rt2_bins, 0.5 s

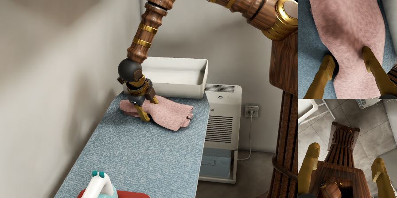R 365 17 1194, 0 0 -100, 0 -100 0, 100. L 269 573 893, 22 -41 -89, 40 -79 47, 53. Camera -731 1180 1566, 75 -46 -48, -54 -84 -4

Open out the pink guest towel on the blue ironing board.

0 128 128 128 128 128 128 0 128 127 126 142 134 124 120
